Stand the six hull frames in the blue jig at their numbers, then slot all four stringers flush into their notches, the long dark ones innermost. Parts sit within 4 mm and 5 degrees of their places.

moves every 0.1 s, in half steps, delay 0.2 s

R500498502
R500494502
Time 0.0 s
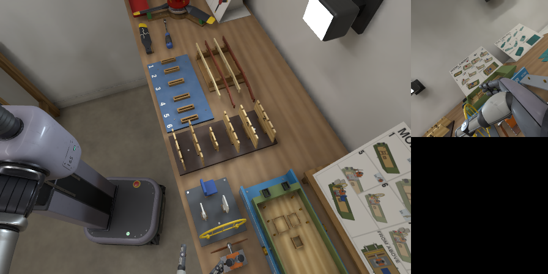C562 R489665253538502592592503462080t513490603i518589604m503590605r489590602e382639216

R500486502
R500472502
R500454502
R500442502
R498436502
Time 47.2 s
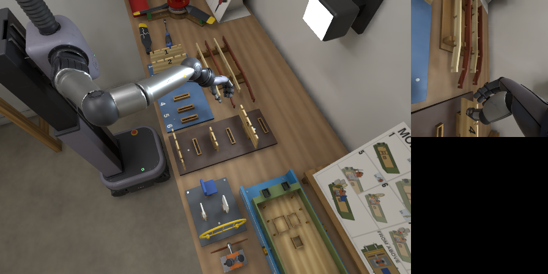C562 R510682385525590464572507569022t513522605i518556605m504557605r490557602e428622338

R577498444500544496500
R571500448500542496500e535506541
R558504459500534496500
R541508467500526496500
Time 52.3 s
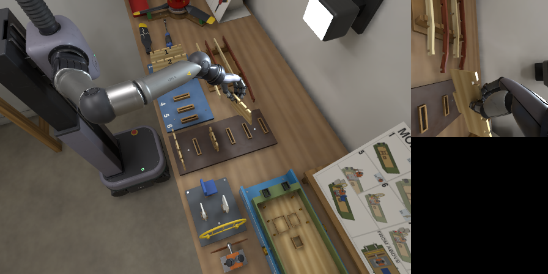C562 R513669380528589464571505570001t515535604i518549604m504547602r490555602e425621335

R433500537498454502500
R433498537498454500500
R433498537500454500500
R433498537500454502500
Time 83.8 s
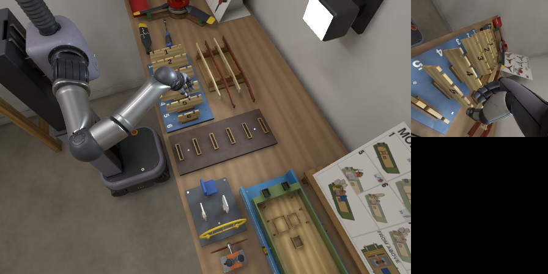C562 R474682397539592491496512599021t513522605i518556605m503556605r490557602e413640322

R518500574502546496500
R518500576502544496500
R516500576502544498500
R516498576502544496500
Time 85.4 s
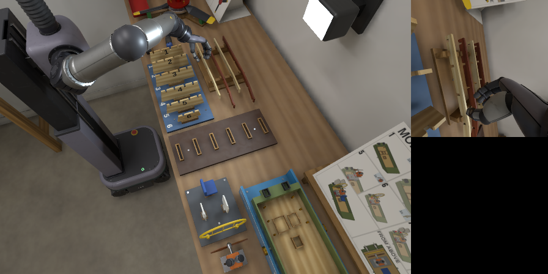C562 R486685445517591461587505550021t513522605i518556605m503556605r490557602e442610384

R507524535500520498500
R502518520500512498500
R501514510e507516513
R500508502
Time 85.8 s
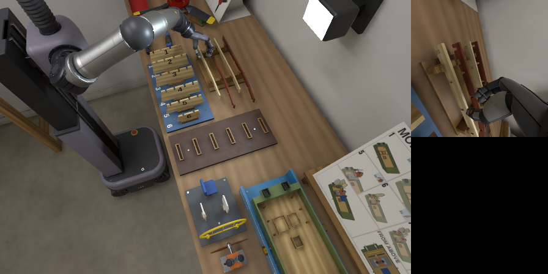C562 R488689452511591459593505537021t513522605i518556605m503556605r490557602e444614395

R498506500
hold
hold
hold
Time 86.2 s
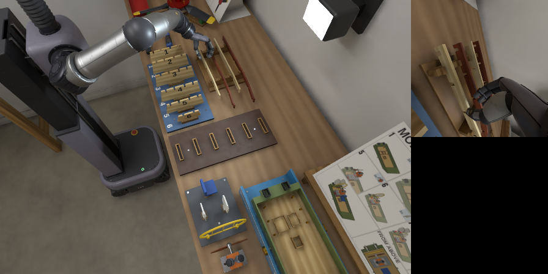C562 R488691452511591459593504536021t513522605i518556605m503556605r490557602e444615396

hold
hold
R498498500
R496498500
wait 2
R498498500
hold
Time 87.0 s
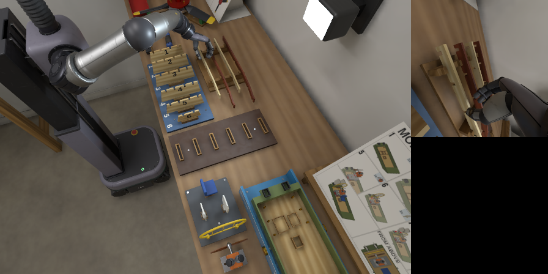C562 R488691452512591459593504536021t513522605i518556605m503556605r490557602e444615395

hold
R498502500
R498508500
R498518500
R498528500
R500532500
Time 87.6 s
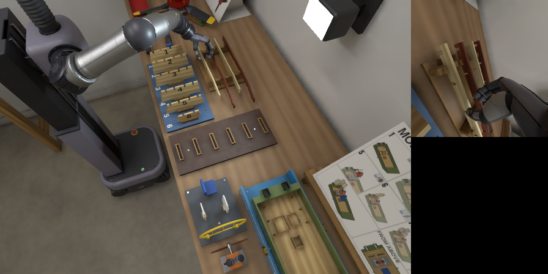C562 R488692452511591459593504536021t513522605i518556605m503556605r490557602e444616396

R500534500
R500528502
R498518502500500498500
R498510502
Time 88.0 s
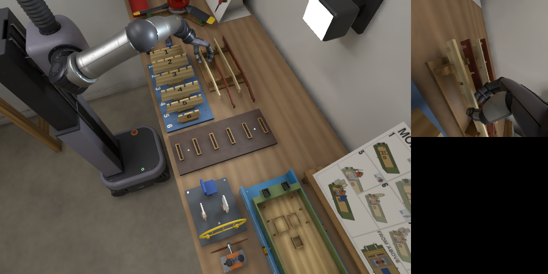C562 R488698452511591459593504536021t513522605i518556605m503556605r490557602e445618397

hold
hold
R498498500
hold
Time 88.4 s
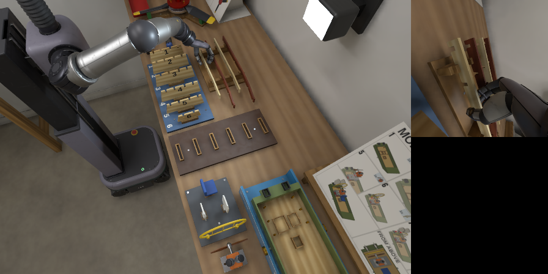C562 R488699452512591459593504536021t513522605i518556605m503556605r490557602e445619398

Rt500507500i500497500m500497500r500498500
Rt500509499i501494498m500494497
Rt500509499i500494499m500494498
Rt501510498i500494498m500494497
Rt502509498i500495498m500495498
Rt502509498i500494498m501495498
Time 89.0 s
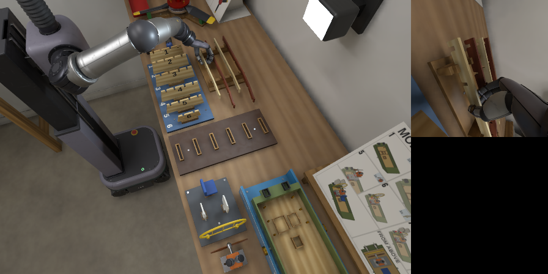C562 R488699452512591459593504536007t513531604i518551604m503551603r490555602e445619398

Rt501510497i500494498m501495498
Rt501512496i499494498
Rt501513495m500496497
hold
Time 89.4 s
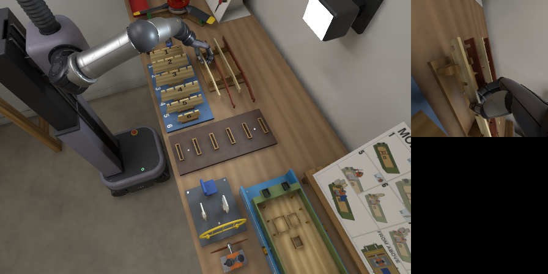C562 R488699452512591459593504536001t514534604i519549603m504548602r490555602e445619398

hold
R498494500
R498488500
R498472500
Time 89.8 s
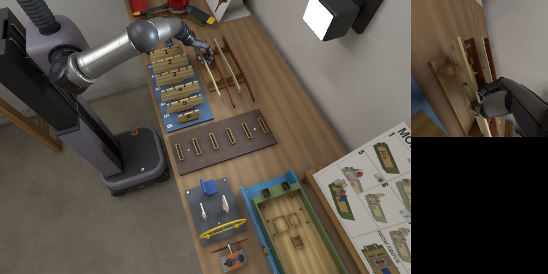C562 R488699452512591459593504536001t514535604i518549603m504548601r490555602e445619398

R498456500
R492436499e490470481
R482422497500500502500e486464475
R461422489e483458468
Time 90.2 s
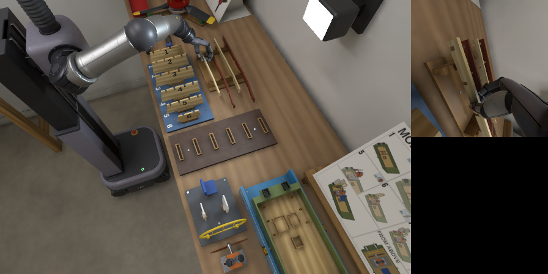C562 R488693452512591459593504536001t514535604i518549603m504548601r490555602e444615396

R437432481498500504500e479454464
R412450471498500506500e479454460
R392468465497500508500e477458460
R379484460497498508500e477462464
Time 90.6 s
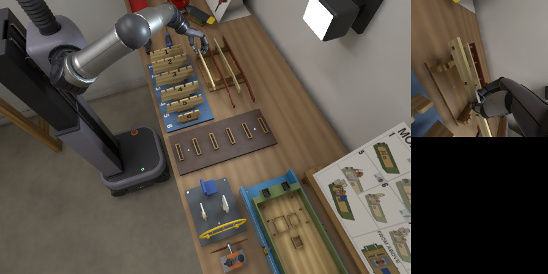C562 R479681449510591459593506536001t514535604i518549603m504548601r490555602e441608390

R373494459495498508500e478468470
R377498460495500508500e480472476
R383500462495500508500e483478483
R396502465497500508500
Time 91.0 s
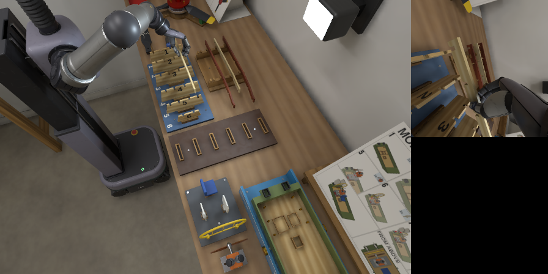C562 R458679442507590458592510537001t514535604i518549603m504548601r490555602e437602384

R410504471497500508500
R432508478
R451510486498500504500
R471512492
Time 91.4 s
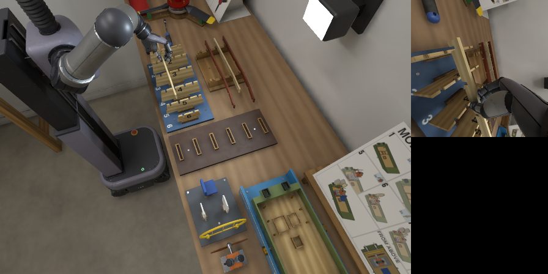C562 R442680437504590457592514537001t514535604i518549603m504548601r490555602e435599383

R484510497
R492508499
R496506502
hold
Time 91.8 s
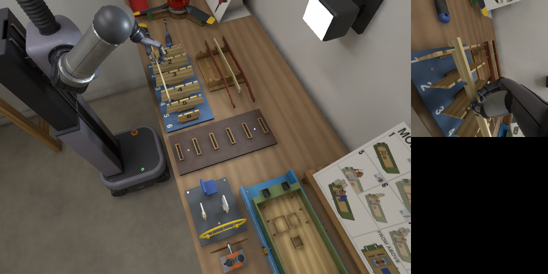C562 R438681436503590456592515537001t514535604i518549603m504548601r490555602e434598384

hold
R500500500
hold
hold
hold
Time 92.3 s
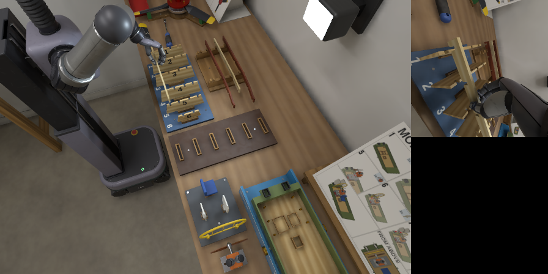C562 R438682436503590456592515537001t514535604i518549603m504548601r490555602e435599384

R498502502
R500506502
R500512500502500500500
R500518498
R500520498502500498500e510512503
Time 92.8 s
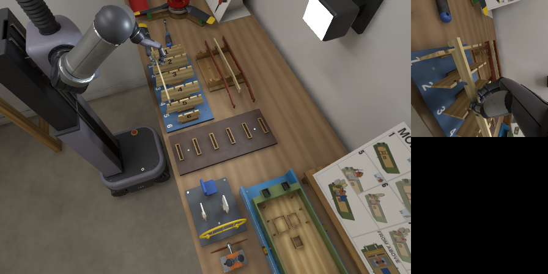C562 R438683436503590456592515537001t514535604i518549603m504548601r490555602e435599384

R500520498
R500518500
R498518502
R498520502
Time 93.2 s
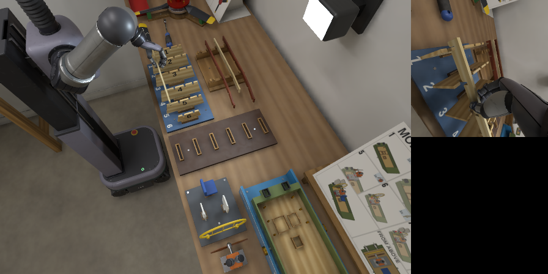C562 R439686435504590457592514537001t514535604i518549603m504548601r490555602e436601385

R498522502
R500524500
R500524500
R500518502502500500500
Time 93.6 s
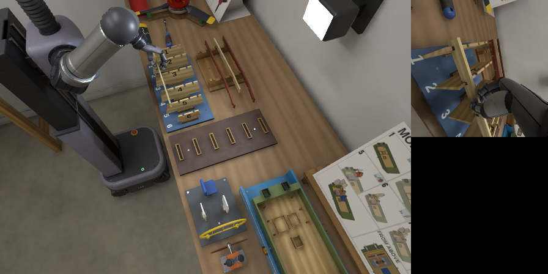C562 R439690435504590457592514537001t514535604i518549603m504548601r490555602e437602388

R498512502
R498506502
R498504500
hold
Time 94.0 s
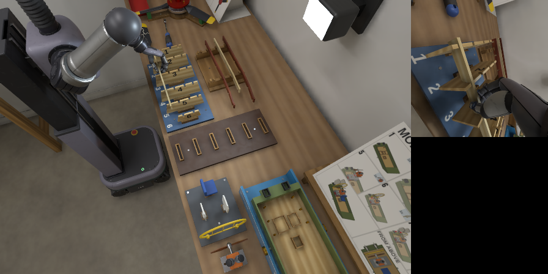C562 R439693435504591458592514537001t514535604i518549603m504548601r490555602e438603389

hold
hold
hold
hold
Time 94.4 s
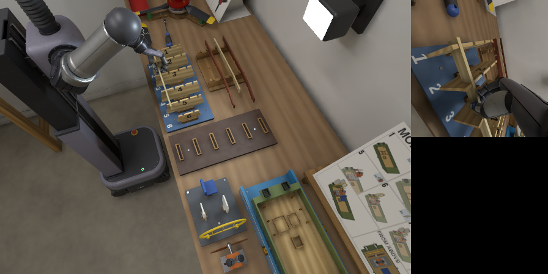C562 R439693435504591458592513537001t514535604i518549603m504548601r490555602e438603389

Rt501506498i500497499m500498499
R500498500t499500500i500499500m500499500
R500492500t500498500i500502500m500502500r500502500
R502484500t500498500i500503500m500503500r500503500
R508470503t500497500i500504500m500504500r500505500
R518458503498502498500t500497500i500504500m500504500r500503500e494488473
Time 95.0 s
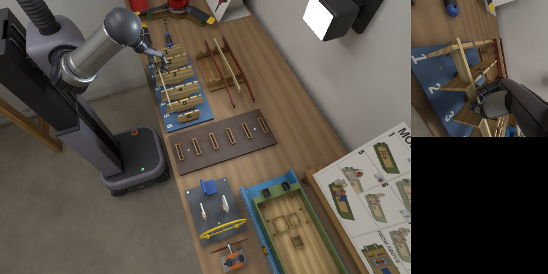C562 R439692435504591458592514537005t514532604i518551604m503549601r490557602e438603388

R540450503t500497500i500501500m500501500r500499500
R564452505498500496500i500498500m500497500
R590462507498500496500t500494500i500499501m500500502
R610474509498500494500t499494500i500502501m500503503
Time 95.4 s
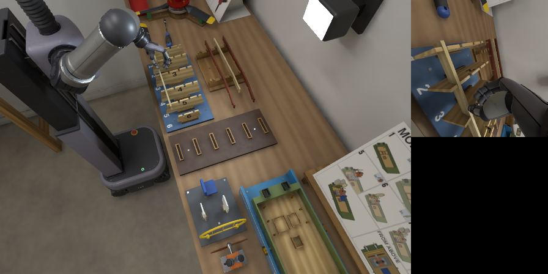C562 R445685436504590457592513537011t514529604i518553604m503551601r490558602e437601383

R622486510498500494500i500503501m500505503e515520487
R628494510499500492500t499497500i500503501e520526496
R630500509499500492500m500502501e522530504
R630502509499500492500e521530514
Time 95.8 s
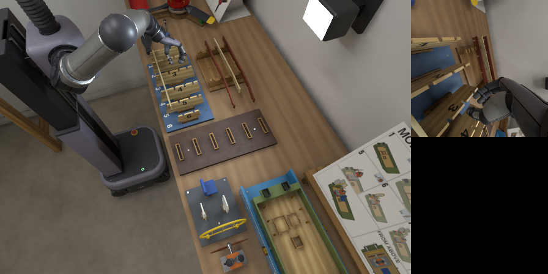C562 R464681437507590457593511536019t513523604i518555605m503555604r490557602e438603380

R628506510499500492500e522534520
R626512510499500492500m500501500e524538526
R616522510499500492500e523542532
R602530508498500494500e521544532
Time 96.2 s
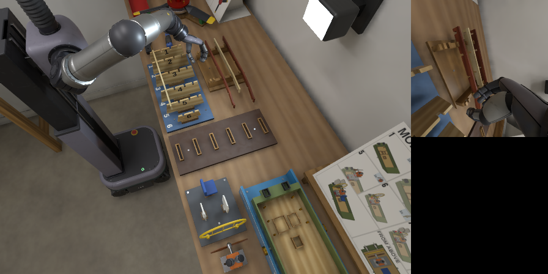C562 R487682438510589456593507536021t513522604i518556605m503556605r490557602e442609383

R576532508498500494500
R554532506
R528524504
R512518503
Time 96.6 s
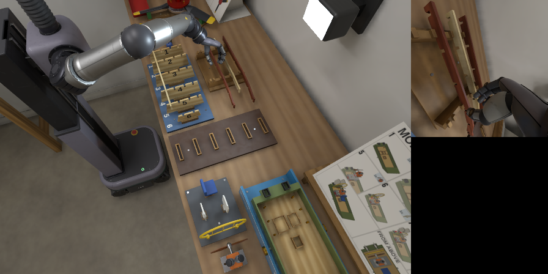C562 R502688439512588455593505535021t513522604i518556605m503557605r490557602e445616388

R502510502
hold
R498502502
hold
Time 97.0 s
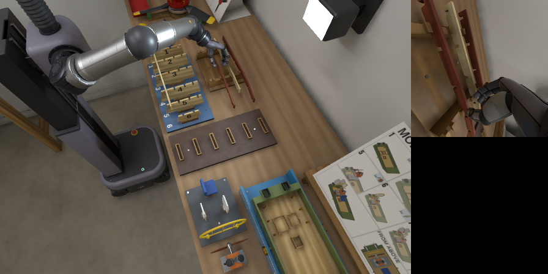C562 R504690440513588455593505536021t513522604i518556605m503557605r490557602e446617389

hold
hold
R498502500
R498508500
R498520500
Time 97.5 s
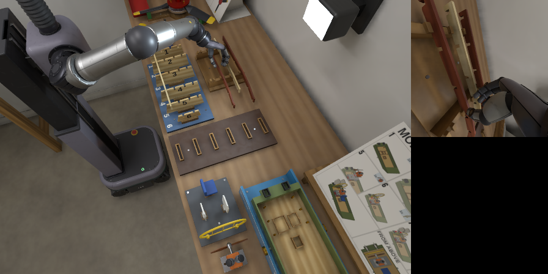C562 R504691440513588455593504536021t513522604i518556605m503557605r490557602e446618390

R498528502
R498534502
R498532502
R498528500
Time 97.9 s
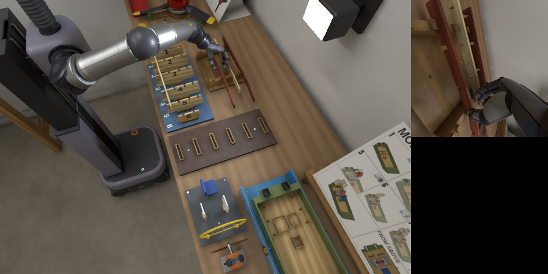C562 R504695440513588455593505536021t513522604i518556605m503557605r490557602e447620391

R498518500
R498508500
hold
R498500502
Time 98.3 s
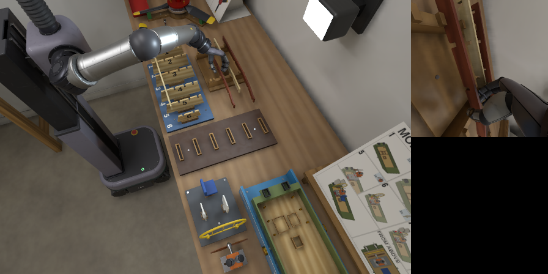C562 R504699440513588455593505536021t513522604i518556605m503557605r490557602e447621392

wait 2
Rt500506500i500497500m500497500r500498500
Rt500507500i500494499m500494498
Rt501508500
Rt501509499i500494498m500494497
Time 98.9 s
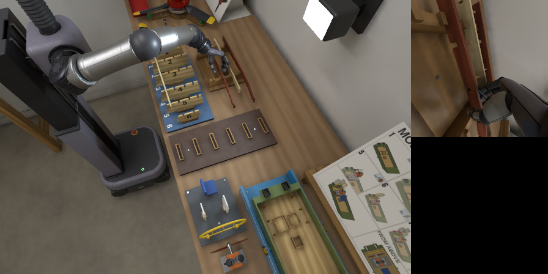C562 R504699440513588455593504536015t513526604i518553605m503554604r490556602e447621392

Rt502509498i500494498m500495498
Rt502510498i500494498m500495498
Rt501511496i500494497m500495498
Rt501512496i499494498
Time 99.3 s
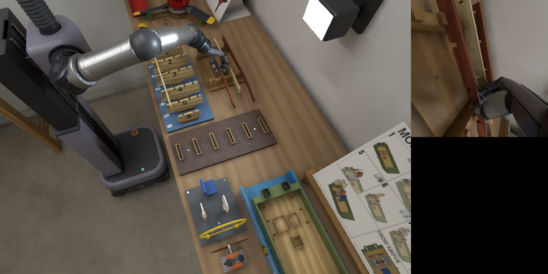C562 R504699440513588455593504536002t514533604i518548604m503548602r490555602e447621392

Rt500513495
hold
hold
R498494500t501512495m501496498
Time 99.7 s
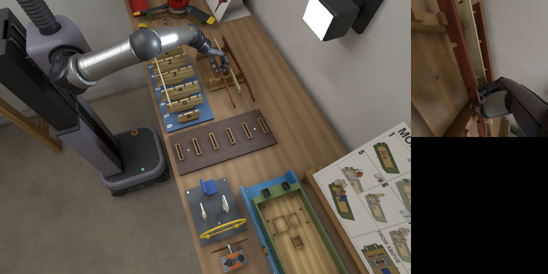C562 R504699440513588455593504536001t514534604i518548604m503547602r490555602e447621392

R498486500e501498492
R498470500e497490488
R496452500e495482486
R490434497
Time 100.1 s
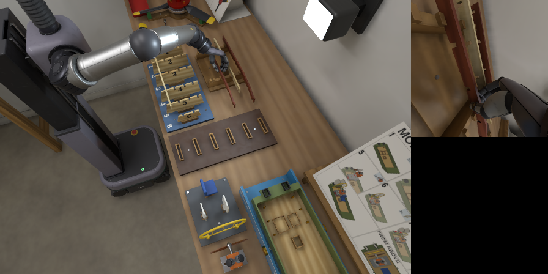C562 R504697440513588455593504536001t514534604i518549604m504548602r490555602e447621391

R480420494
R459422489500500502500
R433430480500500504500
R408450470500498506500e472452446
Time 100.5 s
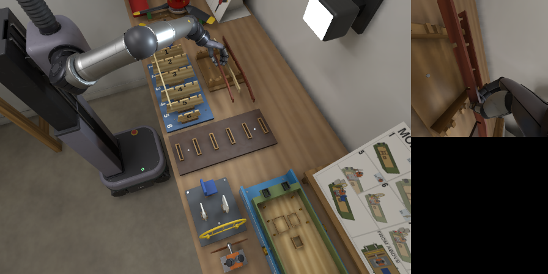C562 R502686439513588455593504536001t514534604i518549604m504547602r490555602e445614387

R389468463500498506500e473458440
R375486458497498508500e473466440
R371494457497500508500e472468446
R373498459497500508500e474474454
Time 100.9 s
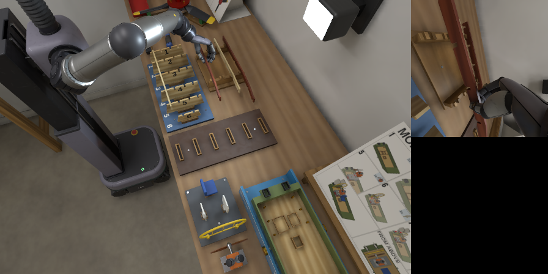C562 R484679433511589455593507537001t514534604i518549604m504547602r490555602e440606377

R379500462497500508500e475478460
R391502465497500508500
R406504468497500508500
R428506476
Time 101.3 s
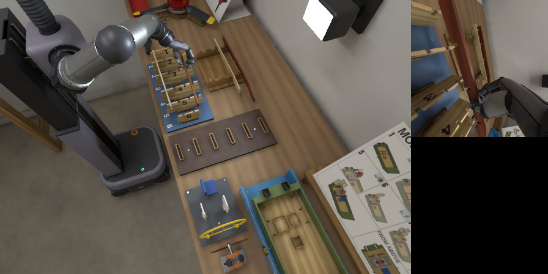C562 R464679426508589454592511537001t514534604i518549604m504547602r490555602e435602370

R447510484500500506500
R467512491
R482512497
R492508499
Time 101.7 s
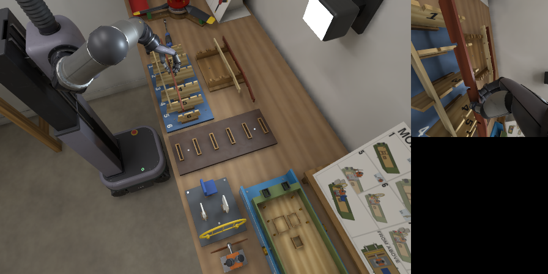C562 R453681422505589454592514537001t514534604i518549604m504547602r490555602e433601367

R498506502
hold
hold
hold
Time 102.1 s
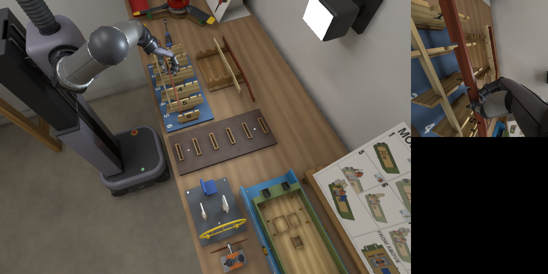C562 R453682422504589454592515537001t514534604i518549604m504547602r490555602e434601368

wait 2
R498502502500500498500
R498506502500498496500
R498514500502498494500
R498518500505496492500
R498520500505496492500e510512501
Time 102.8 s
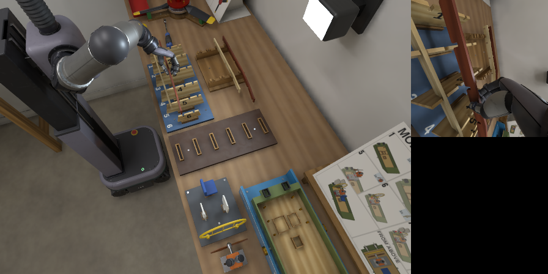C562 R453683422506589454592514538001t514534604i518549604m504547602r490555602e434601368

R498520502
R500520502
R500518502
R498520502
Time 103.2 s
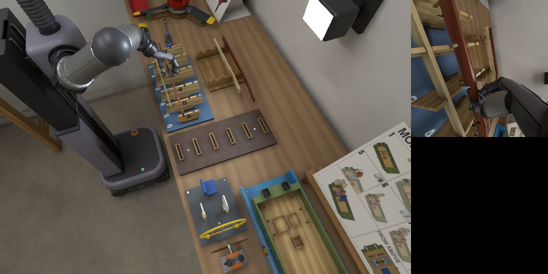C562 R453686422510589456591509540001t514534604i518549604m504547602r490555602e436603369

R498522502
R498524502
R498522502
R500518502
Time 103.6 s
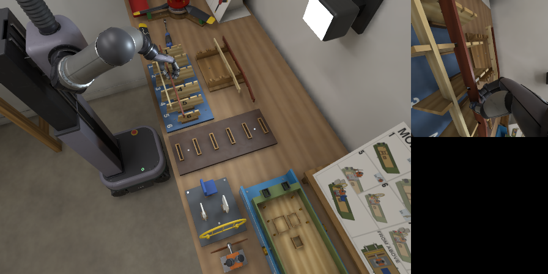C562 R453690422510589456591509540001t514534604i518549604m504547602r490555602e437604371

R498514500
hold
hold
hold
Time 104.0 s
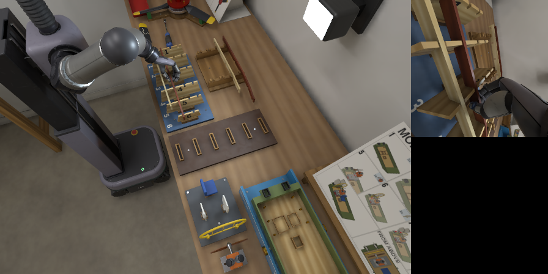C562 R453693422510589456591509540001t514534604i518549604m504547602r490555602e439605372

R500502502
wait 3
Rt500506498i500497499m500498499
R498500500t501500500i500500501m500499500
R498494500t500499500i500502500m500502500r500502500
R500484500t500498500i500503500m500503500r500503500
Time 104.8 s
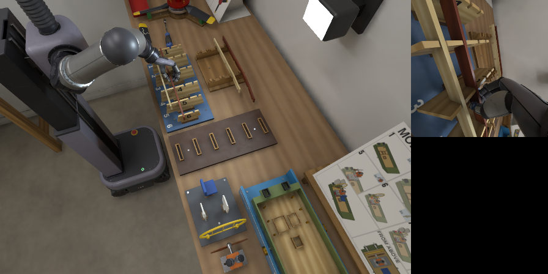C562 R453693422510589456591509540002t514533604i518549604m504547602r490555602e439606372

R508468505t500496500i500504500m500504500r500505500
R517456507502500498500t500492500i500505500m500506501
R537450515t499491500m500505502r500501500e488490481
R560450523502502498500t499492500i500502501m500503503r500497500e493496485
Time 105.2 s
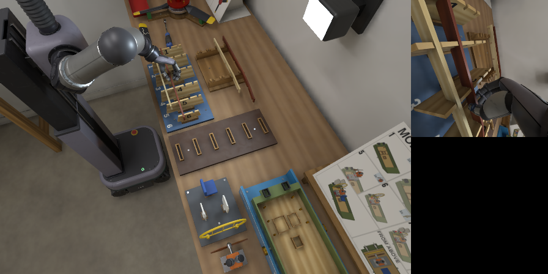C562 R454689422510589457591509540012t514528604i518554605m504552602r490560602e437604370

R586460531t499496500i500501501m500502502r500497500e504506500
R605472537502502498500
R615486542502502498500
R621494544504502498500
